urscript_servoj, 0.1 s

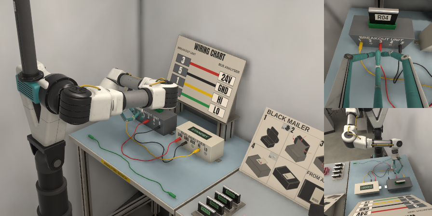R joints 79 9 -99 97 -143 80 32, 562 129 924, 63 6 -78, -31 -90 -31, 23, tips 0 -15 199, 13 8 200, 20 -11 176. Torso joints 448. Camera -711 -1419 2122, 59 64 -49, 74 -67 1
servoj([1.3770, 0.1518, -1.7302, 1.6977, -2.4894, 1.3986, 0.5574])
rq_move(222)
set_thumb([0.000, -0.015, 0.199])
set_index([0.013, 0.008, 0.200])
set_middle([0.020, -0.011, 0.176])
set_torso([0.448])

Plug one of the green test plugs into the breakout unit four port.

servoj([1.4135, 0.2449, -1.7707, 1.8717, -2.5051, 1.2827, 0.4470])
set_index([0.013, 0.009, 0.199])
set_middle([0.019, -0.011, 0.177])
